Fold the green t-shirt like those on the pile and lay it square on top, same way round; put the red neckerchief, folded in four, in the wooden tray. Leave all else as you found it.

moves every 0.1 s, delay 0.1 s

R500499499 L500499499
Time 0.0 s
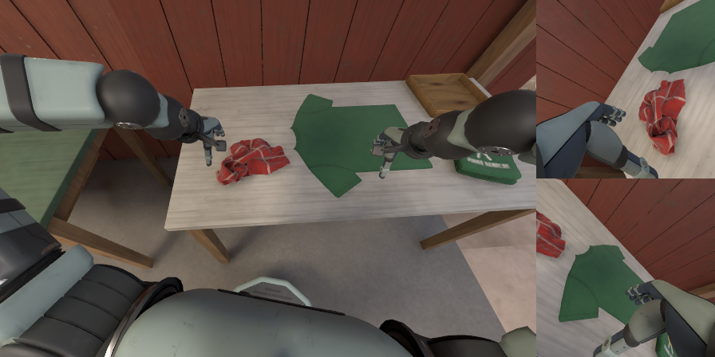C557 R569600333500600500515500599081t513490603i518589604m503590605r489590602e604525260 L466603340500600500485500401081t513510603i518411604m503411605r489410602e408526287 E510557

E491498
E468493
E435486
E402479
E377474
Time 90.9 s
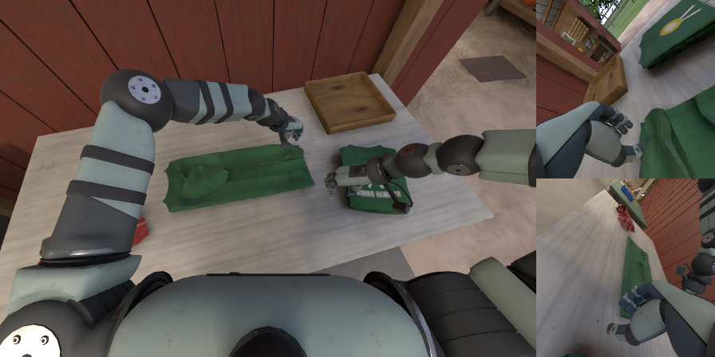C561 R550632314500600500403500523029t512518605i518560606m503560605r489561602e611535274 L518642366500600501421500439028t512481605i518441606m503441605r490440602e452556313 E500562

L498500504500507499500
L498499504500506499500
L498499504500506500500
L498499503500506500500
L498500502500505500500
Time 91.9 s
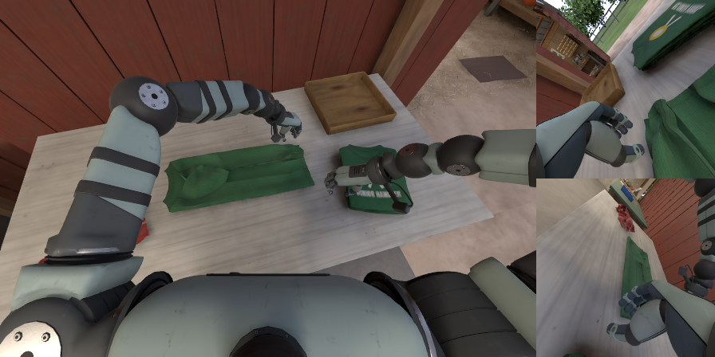C561 R550632314500600500403500523029t512518605i518560606m503560605r489561602e611535274 L517643369500600500412500453028t512481605i518441606m503441605r490440602e452560314 E500562

R490504509501498500500m500499500
R487506513500497500500
R485508516500496500500
R482509517500495500500
R481509518500494501500
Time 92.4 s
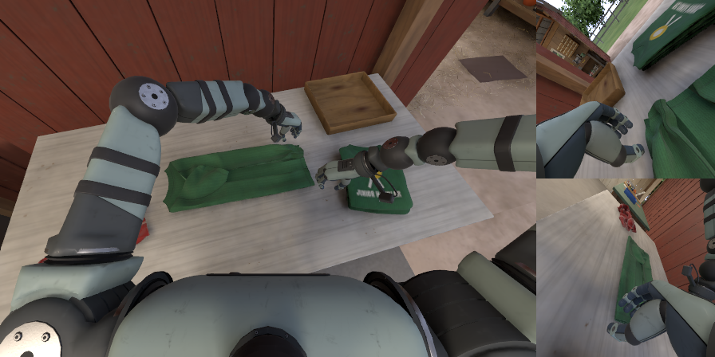C561 R544636320500600500402500518028t512519605i518559606m503560605r489560602e606536283 L517643369500600500412500453028t512481605i518441606m503441605r490440602e452560314 E500562

R481510518500494501500
R481510518500495500500
R482509518501495500500
R484508516501495500500
R486506513500496500500
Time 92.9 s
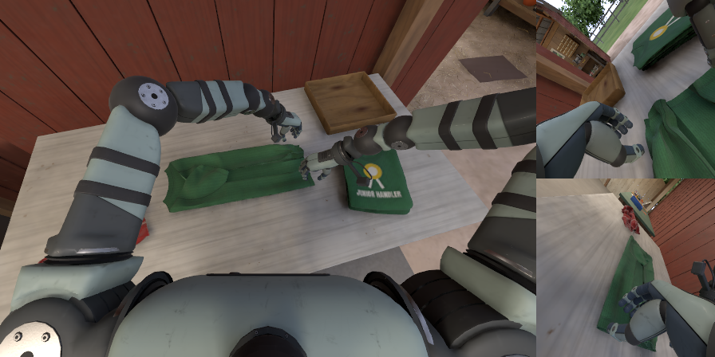C561 R534641331500600500400500507028t512519605i518559606m503560605r489560602e595541297 L517643369500600500412500453028t512481605i518441606m503441605r490440602e452559313 E500562

R489505510500497500500
R493503505
R497500501
hold
hold
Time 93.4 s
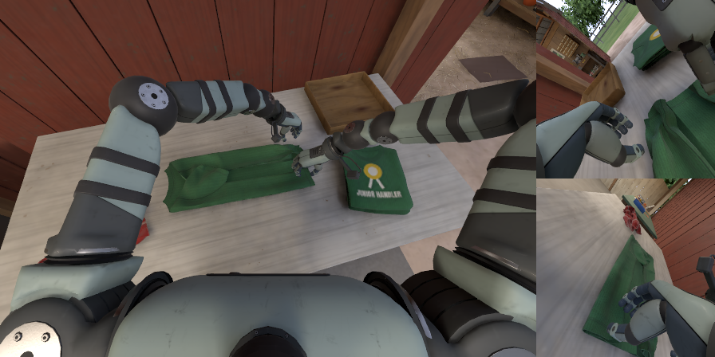C561 R531643334500600500400500503028t512519605i518559606m503560605r489560602e589544302 L517643369500600500412500453028t512481605i518441606m503441605r490440602e453559313 E500562

R501500497t500498500i500502500m500502500r500502500 L502500495500501500500t500503500i500497500m500497500r500497500
R502501495 L504500492
R502503493 L506501490500501500500
R502504493 L506503490500501500500
R502505494 L505505491500501500500
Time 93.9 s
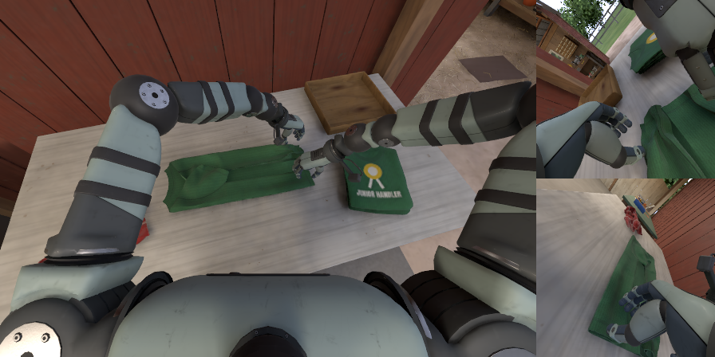C561 R531644333500600500400500503031t512517605i518561606m503561605r489562602e590544301 L520644366500600500411500454033t512484605i518438606m503438605r490437602e453559313 E500562

R501505495 L504506493500502500500e502508501
R500506497 L502507495e501509501
R499506498 L500507497e502508501
R499505499 L500507498e503508501
R499504499 L500507499
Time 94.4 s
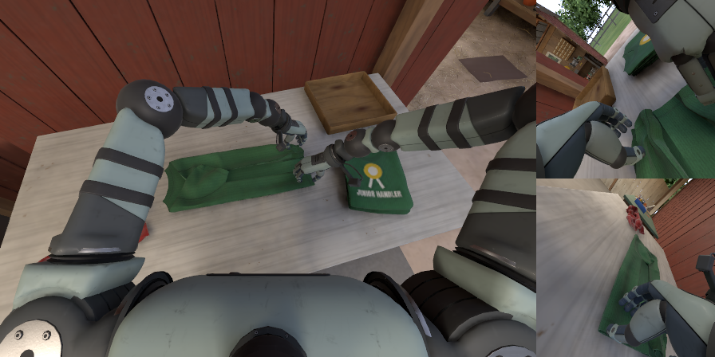C561 R532647331500600500400500503032t512517605i518561606m503561605r489562602e591545302 L522647364500600500410500456033t512484605i518438606m503438605r490437602e454561314 E500562

R499503499
hold
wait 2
L499500499
R499500499 L499501499
R499501499 L499502498
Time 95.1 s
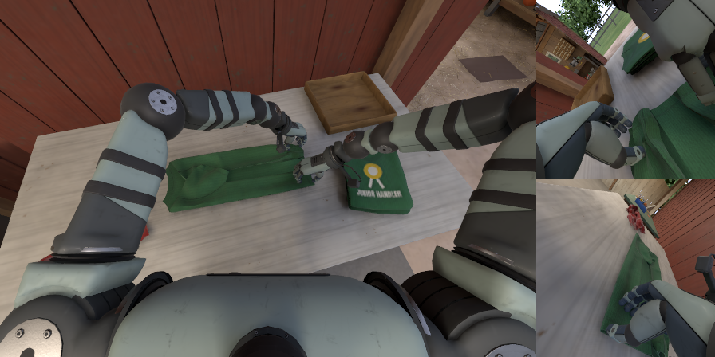C561 R532649331500600500400500503032t512517605i518561606m503561605r489562602e591546302 L522649364500600500410500456033t512484605i518438606m503438605r490437602e454563314 E500562

R500501499
R500501499 L499501499
R499502499 L499502499
hold
R499501499 L499501499
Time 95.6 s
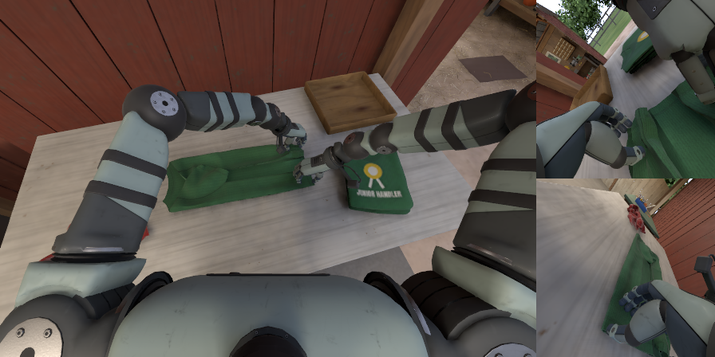C561 R532650331500600500400500503032t512517605i518561606m503561605r489562602e590547303 L522650364500600500410500456034t512484605i518438606m503438605r490437602e455564314 E500562

R499501499 L499501499
R499502499 L499501499
Rt500502500i500499500r500497500 L498501499t500497500i500502500r500503500
R498501499t501507499i500496499m500498500r500494500 L497502498t501492499i500505499m500502500r500507500
R497501499t501512497i500493498m500497499 L497502498t501487497i500507498m500504499
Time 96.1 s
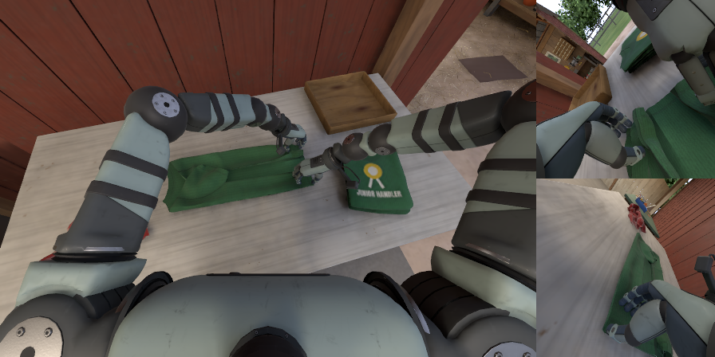C561 R532651331500600500400500503031t512517605i518561606m503561605r489561602e590548303 L522651364500600500410500456033t512484605i518438606m503438605r490437602e455564314 E500562

R497501499t501515496i500491498m500496499r500496500 L497501498t501485497i500508498m500505499
R497500499m500496499r500497500 L497500498t501488497i500506499m500504499r500503500
R497500499 L497500498i500505499m500503499
R497501499t500504500i500497500m500497500r500497500 L496500498t500494499i500504500m500503500r500503500
L496501498m500503500
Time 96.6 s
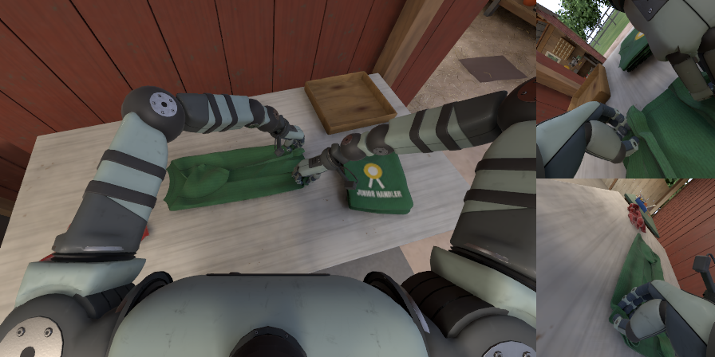C561 R531651331500600500400500503009t513532601i518552604m503556604r489555602e589548304 L521652363500600500410500456012t514469602i518447604m503443604r490445602e454564314 E500562

R498500499t500503500i500497500m500498500r500498500 L497501498t500495499i500504500r500503500
R497501499t500504499i500496499m500497500r500497500 L497501498t500495499i500504499m500503500r500503500
R497501499t501505499m500497500r500497500 L496500498i500505499m500503500r500503500
R497501499i499496499m500497500r500497500 L496501498t500496499m500503500r500503500
R497501499t501506499 L497501498t500496499
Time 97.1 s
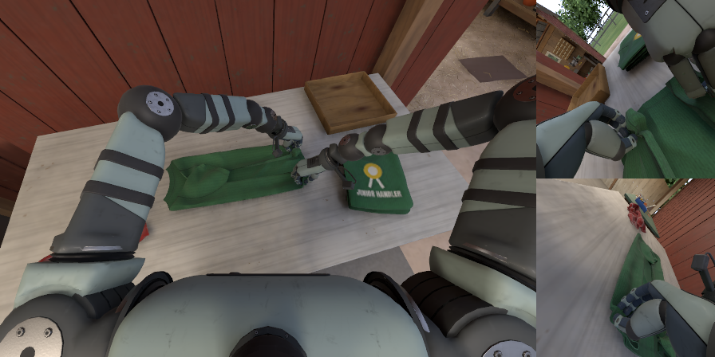C561 R530651331500600500400500503006t513533602i518550604m503553604r489551602e589549305 L519652363500600500410500456004t513465601i518449604m503447604r490449602e452564314 E500562

R497501499t501506498i500496499m500498500r500498500 L496501498t500495499i499505499m500502500r500502500
Rt501507498i500495499m500498500 L496501498i499506499m500502500r500502500
R498501499m500498500r500498500 Lm500503499
Lt501494498i500507498r500502500
Rt501507498i500494499m500498500r500498500 L499502499i500507498m500503499r500502500
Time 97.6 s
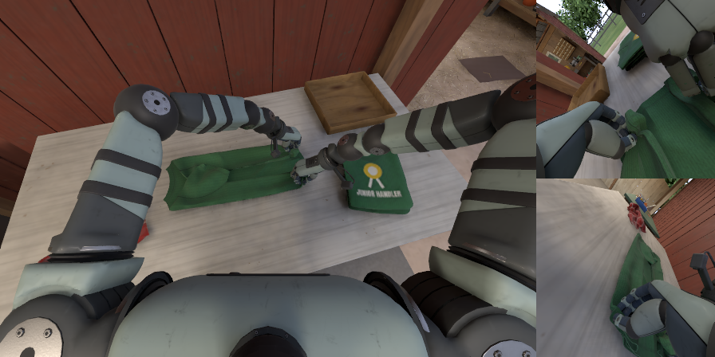C561 R529651332500600500400500503004t513534602i518549604m503551604r489548602e588549305 L518652362500600500410500456002t513465602i517450605m503449604r490452602e451564314 E500562

Rt501508497
Rm500498499
Rt501509497i499494498m500497499r500498500 Li500507498r500501500
Lt501493498m500502500
hold
Rt501509497i500493498 L498502498r500501500
Lt501492497i499508497m500503499
Rt501510497 Lr500501500
Lr500501500
Rt501511496i499492497m500498500r500499500 Lt501491496i500509497
R498498499500499500500t502513495i499491497m501497500 L497498498t501490496i500510497
R495493498 L494493498m501503499
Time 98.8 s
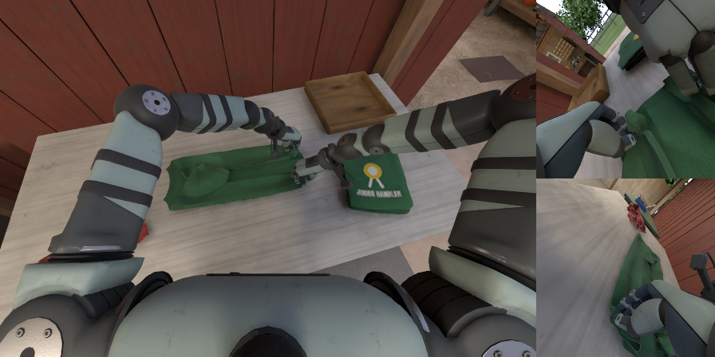C561 R529651331500600500400500503001t513534603i517548605m503548604r489545603e588548305 L518652362500600500410500456000t513464602i517450605m503452604r490455602e451563314 E500562

R492489498500499500500m500497499r500499499 L492488499500501500500t501490496
R491486497500499500500t502513495i500490497r500498500 L492485499r500501500
R491484496500498499500i500490496m500496498 L492483497i499510496m500502499
R490483496500498499500r500499500 L491482498500501501500
R489482497500498500500t502514495 L489481498
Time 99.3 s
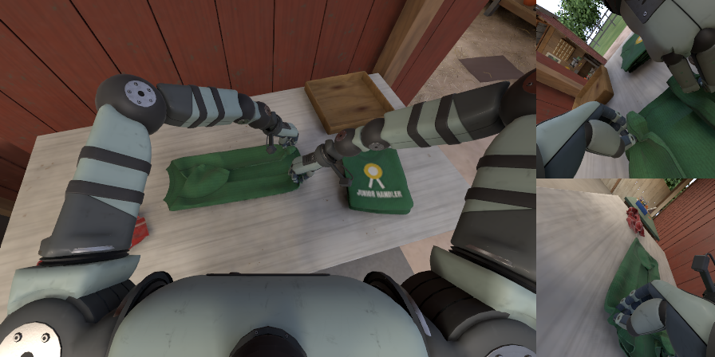C561 R525644330500600500400500501000t513535603i518548605m503547604r489543603e586543303 L514645361500600500410500457000t513464602i517451605m504453604r490456602e447556313 E500562

R488482497500497500500 L488481498500501500500
R487481496500497500500 L487480498500501500500t501489496
R486480496500497500500i499489496 L487480497500502500500
R485480496500497500500r500499500 L486480497500502500500
R485481496500496500500 L486480497500502500500m500502499r500501500
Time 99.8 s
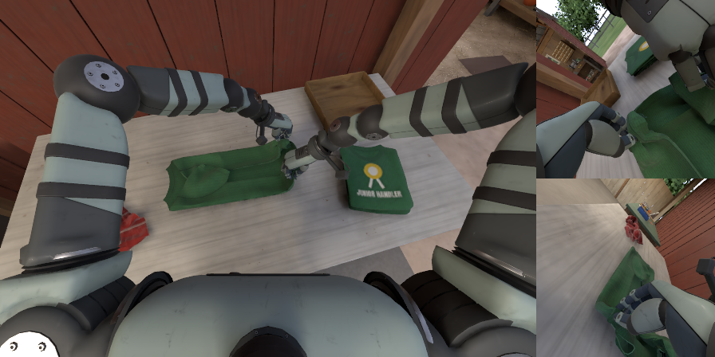C561 R519635329500600500400500496000t513535603i518548605m504547604r489543602e583537302 L509636360499600500409499459000t513464603i517451605m504453604r490456602e442550311 E500562

R485480496500496500500m500496499 L485480497500502500500
R484481496500496500500 L485480497
R484481495500496500500 L485480497500502500500
R484482496500496500500m500496498 L485481497
R485482496500496500500 L485482497500502500500
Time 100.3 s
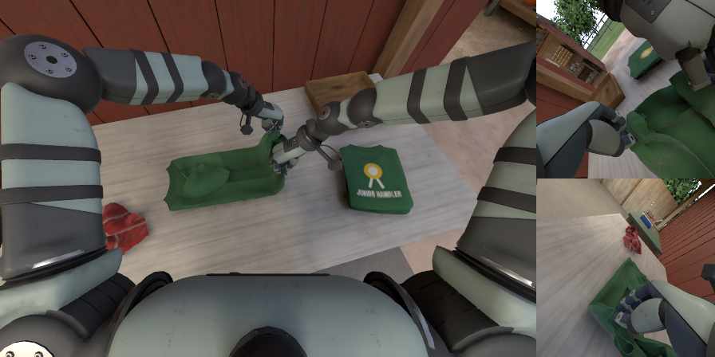C561 R511625327500600500401500488000t513535604i517548606m503547605r489542602e578531300 L501625359500600500407500462000t513463603i517451605m503453604r490457602e435542307 E500562

R485484496500496500500 L485484496500503500500
R485484496500496500500 L486484496500503500500
R486486496500497500500 L487485497500502500500e489496495
R488487496500497500500 L488487497500502500500
R489488497500497501500 L489488497
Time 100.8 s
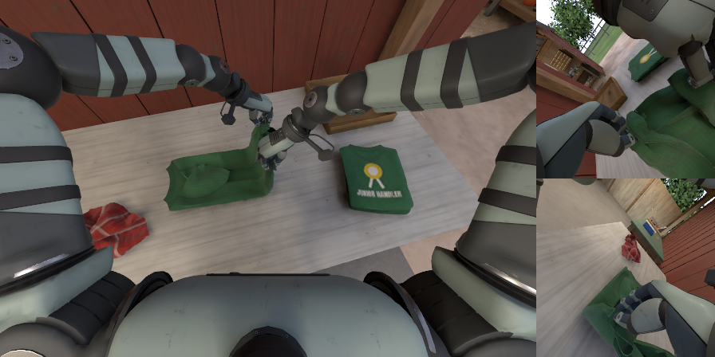C561 R502616325501600500402500481000t513535604i517548606m503547605r489542602e573527298 L493616358500600500406500467000t513463603i517451605m503454604r490457602e427537302 E500562

R489489497500497501500t501514494 L490489497500501501500i500511496
R491491497500497500500 L491491497500501501500
R495495497 L495494498500501500500
R498498498
hold
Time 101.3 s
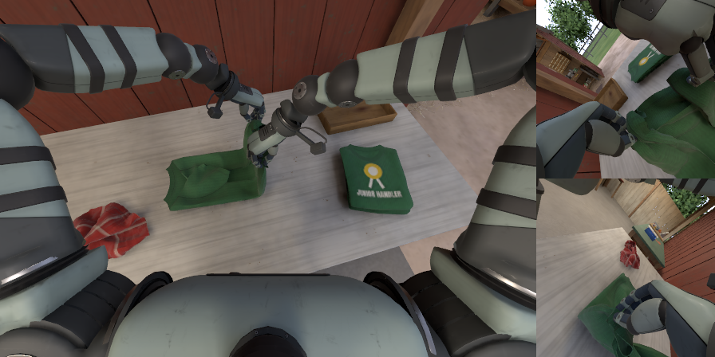C561 R498612324500600500403500476000t513535604i517548606m503547605r489542602e571525298 L489611357499600500405499469000t513463603i517451605m503454603r490457602e425534299 E500562

hold
Lm500501500
hold
hold
R501500499 L501499498t501489495
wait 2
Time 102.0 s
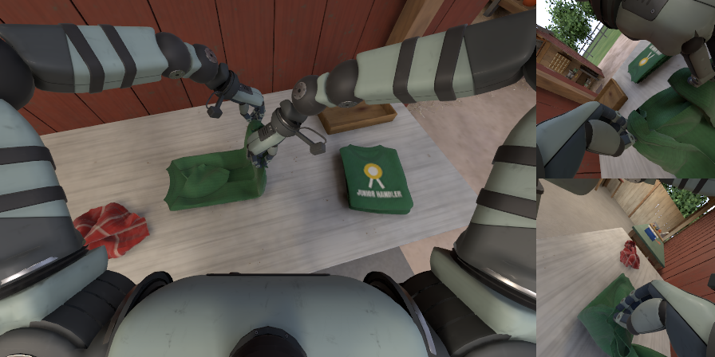C561 R498612324500600500403500477000t513535604i517548606m503547605r489542602e571525298 L489611357499600500405499469000t513463603i517451605m503455603r490457602e425534299 E500562

hold
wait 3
B498505500
B495517500
B491532500
B487544500
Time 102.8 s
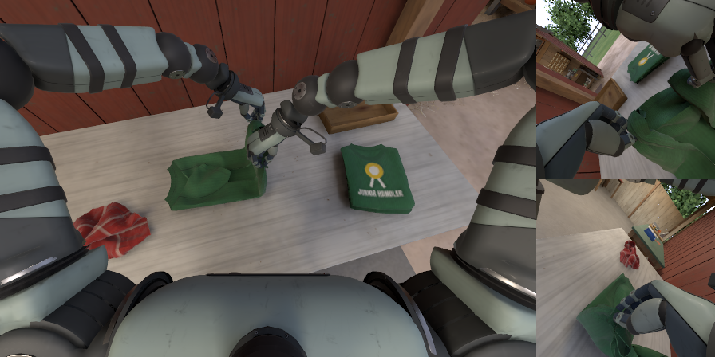C562 R497612324499600500403499477000t513535604i517548606m503547605r489542602e569525297 L488611357499600500405499469000t513463603i517450605m503455603r490457602e423534299 E500562

B485551500
B485553499
B487548499
B489537500
B493524500
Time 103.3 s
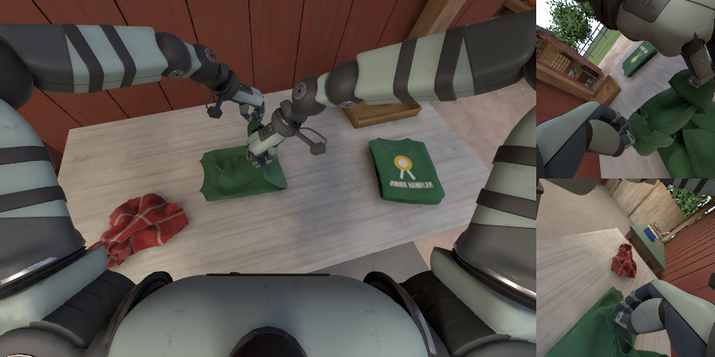C561 R498611324501600500403501477000t513535604i517548606m503547605r489542602e572525298 L489611357500600500405500469000t513463603i517450605m503455603r490457602e427534300 E500562

B497510500
hold
hold
hold
hold
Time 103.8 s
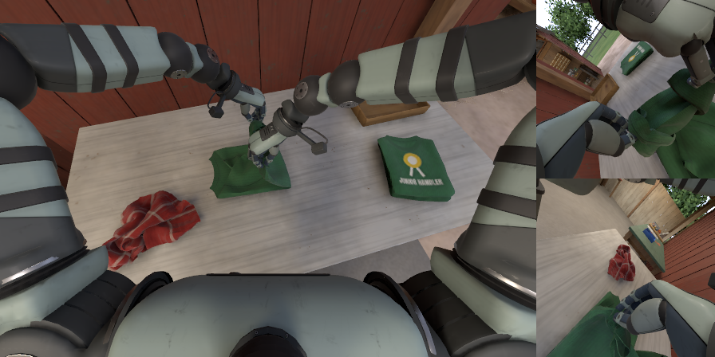C561 R498612324500600500403500477000t513535604i517548606m503547605r489542602e571525298 L489611357499600500405499469000t513463603i517450605m503455603r490457602e425534299 E500562

hold
hold
hold
hold
hold
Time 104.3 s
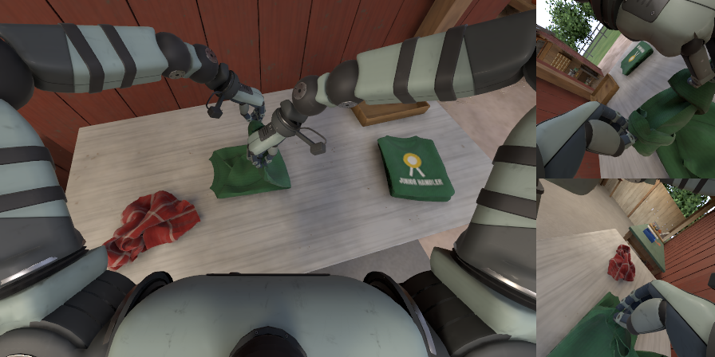C561 R498612324500600500403500477000t513535604i517548606m503547605r489542602e571525298 L489611357500600500405500469000t513463603i517450605m503455603r490457602e425534299 E500562

hold
hold
R496502498500499500500 L496502500500501500500
R493504498500497500500 L493504501500502500500
R491506499500496500500 L490506502500502500500
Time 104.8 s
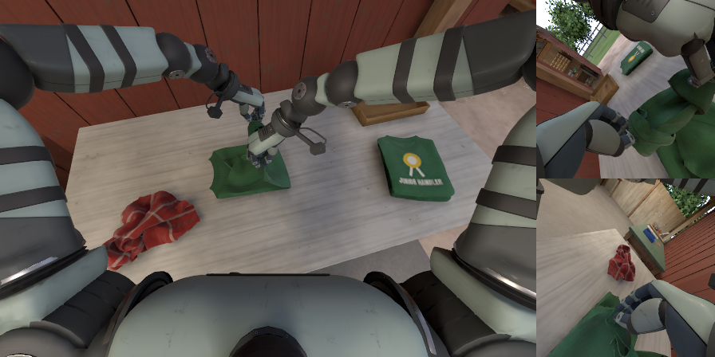C561 R497612324500600500403500476000t513535604i517548606m503547605r489542602e570526298 L488612357499600500405499469000t513463603i517450605m503455603r490457602e425535300 E500562

R490507499500496500500 L488508503500502500500
R488508498500496500500 L488509503500503500500
R488509498501496500500 L488509502500503500500
R488510498501495500500i500488496 L487510501500503500500
R488511498500495501500 L487511500500503499500
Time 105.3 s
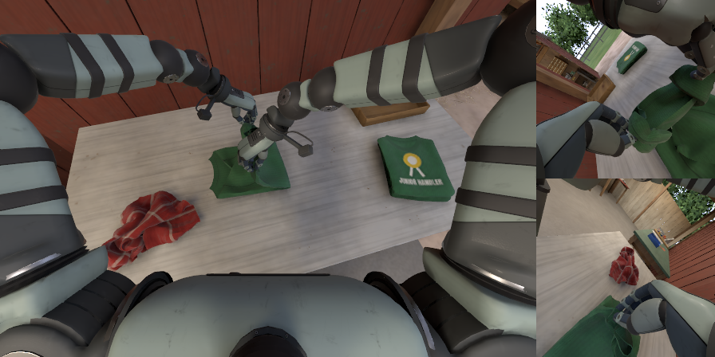C561 R491616323500600500405500469000t513535604i517548606m503547605r489542602e564528302 L482616359500600500403500474000t513463603i517450605m503455603r490457602e423537300 E500562

R487512498500496501500 L487513499500503499500
R487513498500497500500m501496498r500499500 L487514499
R487514497500497500500 L488514498500502501500
R487514496500497500500 L488515497
R488515496501497500500 L488515497501502500500
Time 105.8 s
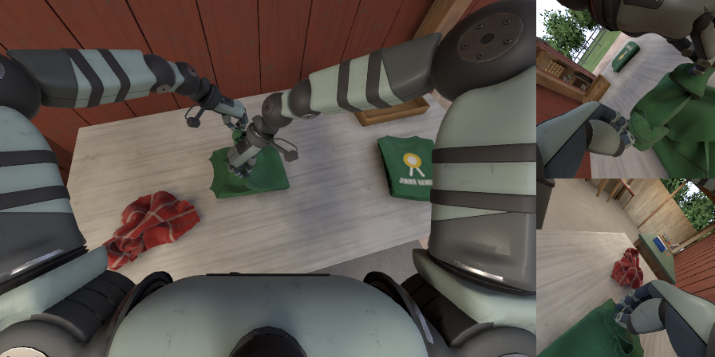C561 R483625322500600500408500461000t514535604i519548606m504547605r489541602e554535307 L474625358500600500402500479000t513463603i517450605m503455603r490457602e419542301 E500562

R489516496501497500500 L488515497
R489516496500498500500 L489516497500501500500
R490516496500498500500 L490516498500502500500
R491516497500497501500 L491515498
R492516497500497501500 L492514498500501500500
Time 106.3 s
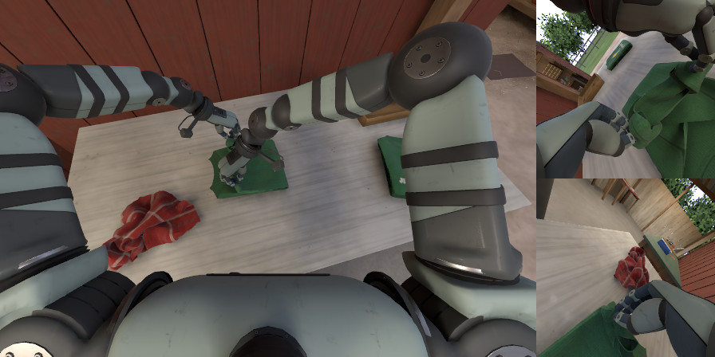C561 R477633321500600500410501457000t514535604i519548606m504547605r489541602e548540309 L468633357500600500402500482000t513463603i517450605m503455603r490457602e417546302 E500562

R493514497500498500500 L493514498
R493513497500498500500 L493514497500501501500
R494513497500498500500 L494512498
R496512498 L496511498500501500500
R497511498500499500500 L496510498
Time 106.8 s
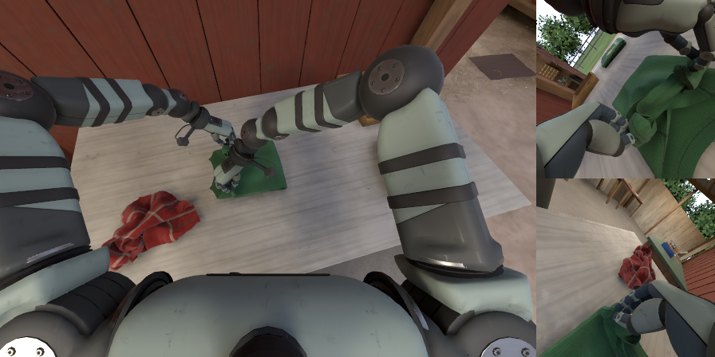C561 R473641320500600500412500453000t514535604i519548606m504546605r489541602e543547311 L464641357500600500401500483000t513463603i517450605m503455603r490457602e416550303 E500562

R497509499501498500500 L497508498
R498505499 L499504498
L500501499
hold
L501499499
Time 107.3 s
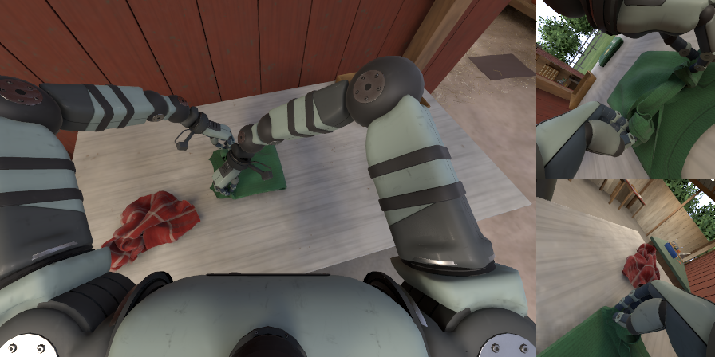C561 R471645320500600501413501451000t514535604i519548606m504546605r489541602e540550312 L462645356500600500401500484000t513463603i517450605m503455603r490457602e415553303 E500562

hold
hold
hold
L501498499
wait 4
Rt501512495i498490496m500497499r500501500 Lt501491496i500510496r500499500
Rt500503498i499497498m500501500r500507500 Lt500500499i500504498m500496501r500495500
Rt499493500i499504499m499506500r500509500 Lt500510502i500497500m500491502r500493500
Rt499489501i500507500m499508501r500513501 Lt499513502i500495500m500490502r500490500
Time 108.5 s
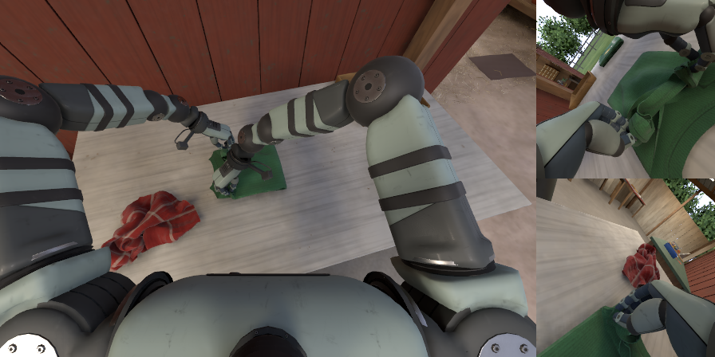C561 R471645320500600501413501451000t513535604i518548606m504547605r489542602e540550312 L462644356500600500401500484000t513463603i518451605m503455603r490456602e415553303 E500562

Rt499488501i500507500m499508500r500509500 Lt500513502i500494501
Rt500492501m500504500 Lt500507501r500494500
Rt500497500
hold
Ri500499500 Lt500499500
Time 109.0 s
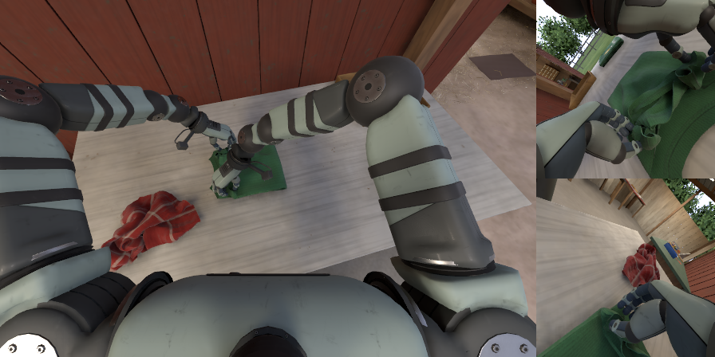C561 R471645320500600501413501451019t512524604i518555605m503555605r489555602e540550312 L462645356500600500401500484019t513477605i517445606m503445605r490445602e415553303 E500562

Ri500499500
R500500498499501501500t500497500i500502500m500503500r500503500 L500501499t500502500i500498500m500497500r500497500
R498502498498502502500i500503500 L498503499500498502500i500497500
R496503498498503503500t500496500i500504500m500504500r500504500 L495504498500497503500
R495503498499504504500i500503500r500503500 L493503497500497503500t500503500i500497500m500497500r500497500
R493502497499504504500t500498500 L491503497500497504500t500503500
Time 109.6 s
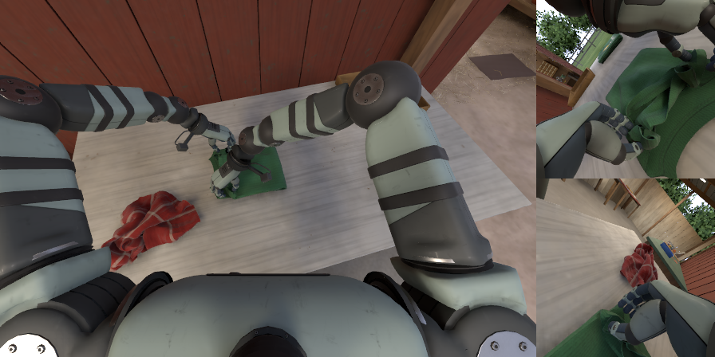C561 R470646319497600498411497454025t512520604i518558605m503558605r489558602e541552312 L461646356497600499402497481023t513478605i518443606m503442605r490442602e415552303 E500562

R491502497498504504500 L490503497500498504500
R489502497498504504500t501498500i500502500m500501500r500502500 L490503496499498503500i500499500m500499500e497502499
R488501497499504504500 L488502496499498502500t500502500i500498500m500499500r500499500e495504499
R486501497499504503500 L486501496500499502500t500501500e495501498
R484500496499503502500t500499501 L485500495500500502500e495500497
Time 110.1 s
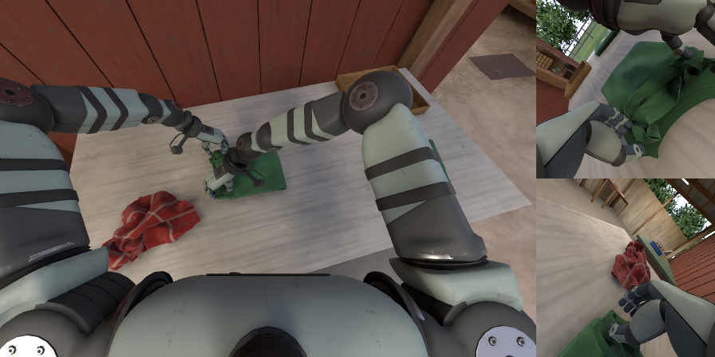C561 R463647318490599496408489461030t513518604i518560605m503560605r489561602e541556313 L454648354492600498403492477029t512481605i518440606m503440605r489440602e413552302 E500562

R487499496499502502500t500497501i500502500m500503500r500502500 L487499496t500502500i500498500m500498500r500498500
R492498496500502502500 L490498497
R497493497500503501500t500499500m500502500 L493494498m500498500
R501486497500504499500 L496487499500500498500
R503481498501505498500t500498499i500503500m500502500r500503500 L497482499501500497500t500502500i500498500m500498500r500498500
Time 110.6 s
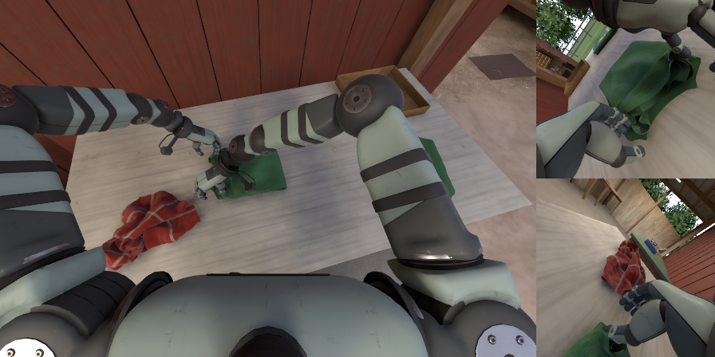C561 R458645316487599495407486466034t513515605i518562605m503563605r489563602e539557313 L448646353491600498403491477033t512483605i518438606m503438605r489438602e410550299 E500562

R503479498501505498500m500503500e507486498 L498480499501500497500t500504500i500497500m500497500r500496500
R504481498500506498500e508487498 L499482500
R506484499500507499500 L501485501500499499500
R508486500500508499500 L502487501
R510487500500509498500 L502488502500499499500
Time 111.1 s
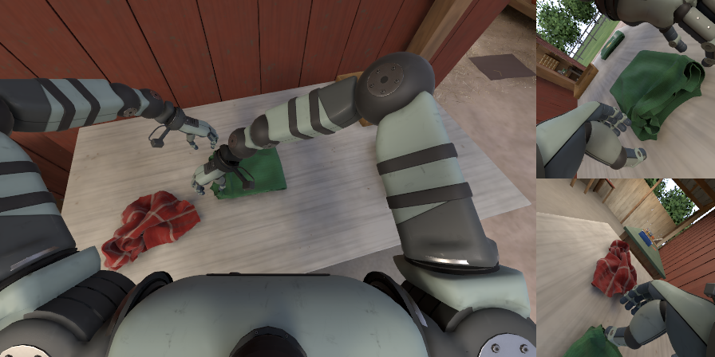C561 R461635316490599497403490479039t513513604i518565605m503566605r489566602e544547311 L447637354496600499403495476039t512487605i518435606m503435605r489434602e407546296 E500562

R512487500500509498500 L502488503
R514487499500509499500 L502488503501499500500
R517487500500510499500 L504488503501498500500
R520488500500510498500 L504489504
R521488500500509498500 L504489505500499499500
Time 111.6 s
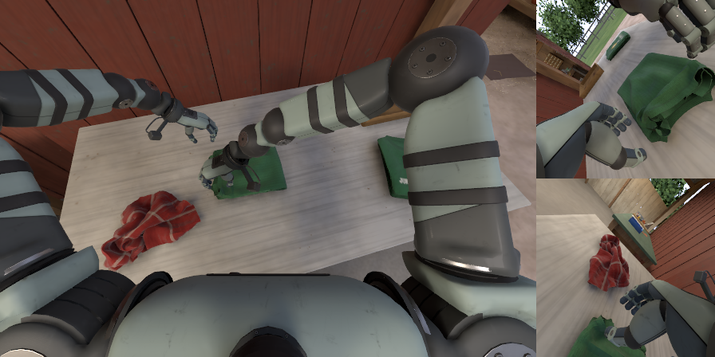C561 R468629317493600498400493496039t513513604i518565605m503566605r489566602e550541309 L448632356496600500403496474040t512487605i518435606m503435605r489434602e408544295 E500562

R522489501500509499500 L504489505500499499500
R524489501500510499500 L504490505500499499500
R525490501500510498500 L505490505500499499500
R525491500500509498500 L506491505
R525491500500509498500 L505492506501498500500
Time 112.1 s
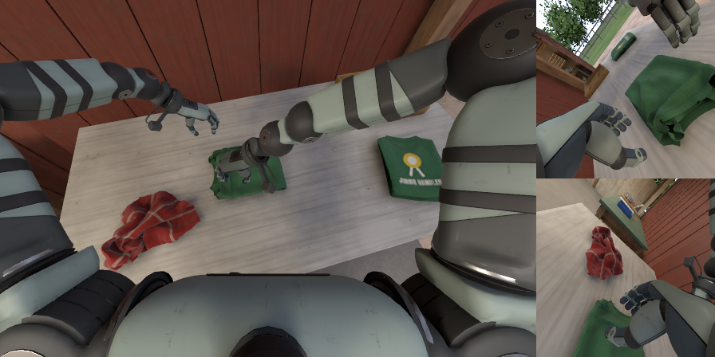C561 R480624318495600500401496514039t513513604i518565605m503566605r489566602e560533305 L450626360498600499404498473040t512487605i518435606m503435605r489434602e409543295 E500562

R524492501500510498500 L505493505
R524494501499510498500e519495492 L506493505500499499500
R524495501500510499500 L506493504500499499500
R523496501500510499500 L506495504500499499500
R521497501500510498500 L506495503501499499500
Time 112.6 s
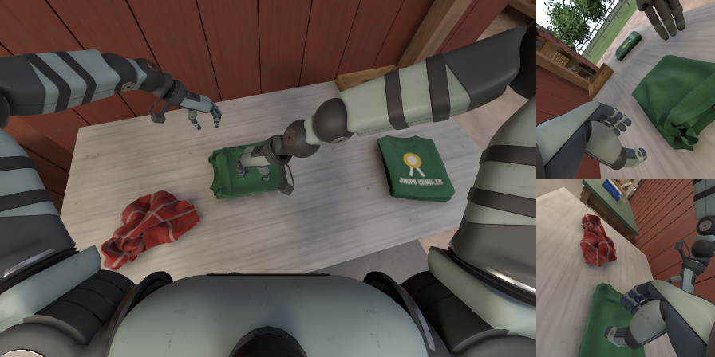C561 R493620319498600500405498532039t513513604i518565605m503566605r489566602e570528300 L453623363499600500405499470040t512487605i518435606m503435605r489434602e411542296 E500562

R519498501500510498500 L505497502
R518499501500510499500 L505497502500499500500
R517500501500510500500 L506497502
R517500502500510500500 L507497502
R517500502500510500500 L508498502
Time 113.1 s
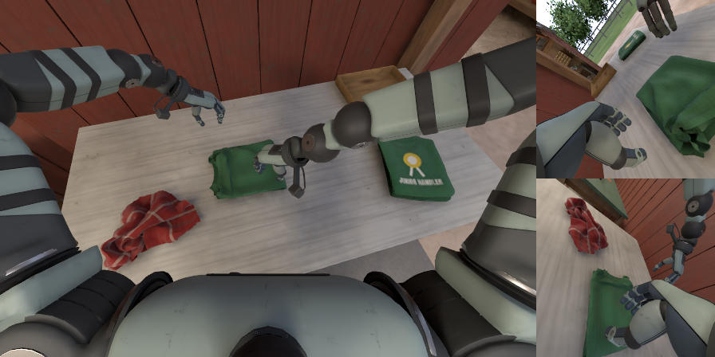C561 R503620321499600500413500550039t513513604i518565605m503566605r489566602e576525296 L455621365500600500405500469040t512487605i518435606m503435605r489434602e412542297 E500562

R516500501500510500500 L508498502
R516499502500510500500 L507498502
R516499502500510499500 L507498501
R515499503500510500500 L508498501
R515500503500509500500 L508497501
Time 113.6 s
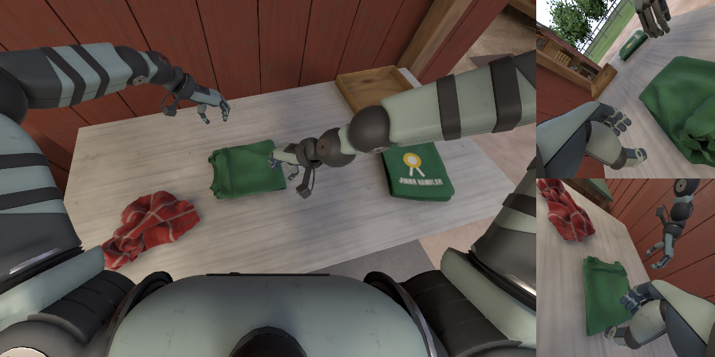C561 R511620322500600500425500566039t513513604i518565605m503566605r489566602e580523293 L459621367500600500405500469040t512487605i518435606m503435605r489434602e415542299 E500562

R515500503500509500500 L509498501
R514500503500509500500 L509498501
R513500503500509499500 L508498501
R512499503500509499500 L508498501
R512499502500508500500 L508499500
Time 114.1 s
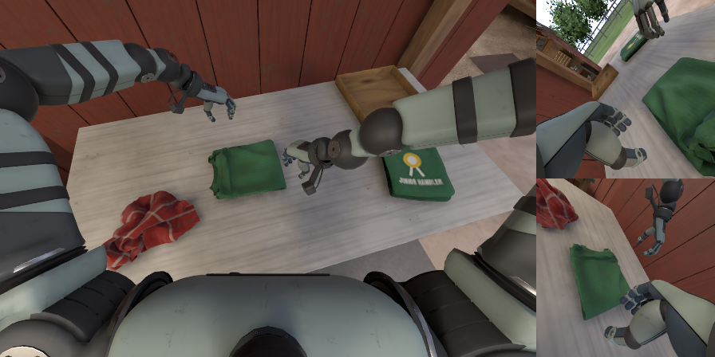C561 R519620325500600499437500578039t513513604i518565605m503566605r489566602e583522290 L463620368500600500405500469040t512487605i518435606m503435605r489434602e417542301 E500562

R512499502500508500500 L508499500
R511499503500508500500 L508498500
R511500503501507500500 L508498500
R510500503500507500500 L508499500
R510500502500507500500 L508500500
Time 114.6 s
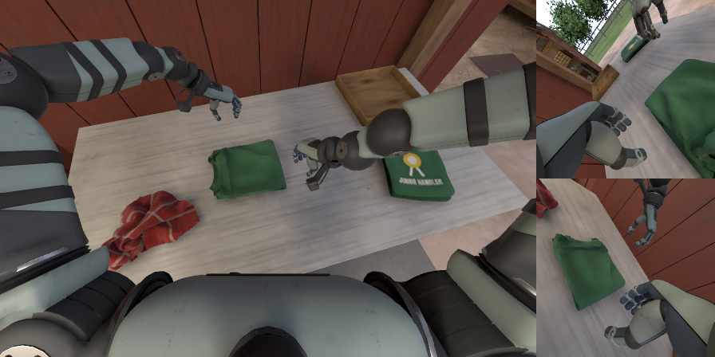C561 R525620327499600500449500586039t513513604i518565605m503566605r489566602e584521288 L468619369500600500405500469040t512487605i518435606m503435605r489434602e420542302 E500562

R509499502500507500500 L507500500
R508499502500506499500 L506499500
R508500502500505499500 L506498499
R507500502500505500500 L506499499
R507499502500505500500e503502501 L506499500
